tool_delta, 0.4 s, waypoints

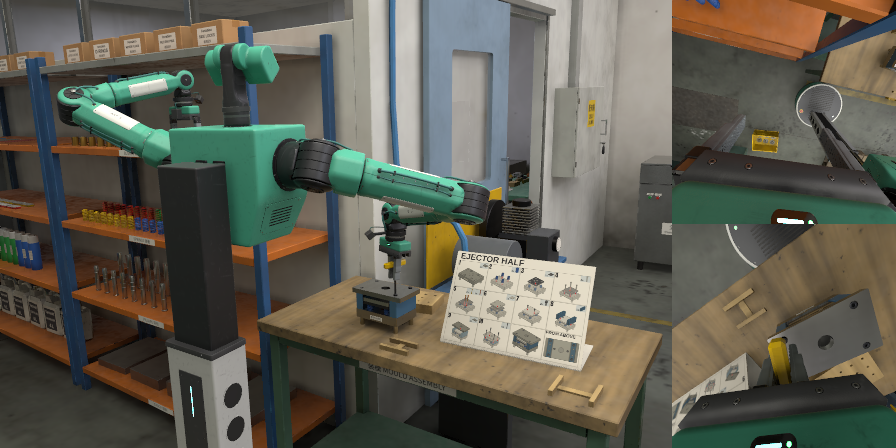R 167 572 1786, -4 100 -1, -53 -1 85, 15. L -536 131 2058, 0 100 0, 82 0 -58, 110. Base. Camera 773, -1 22 98, 100 4 0

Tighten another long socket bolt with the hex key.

R498502502498500552485 L500500500500500500500 B500500500
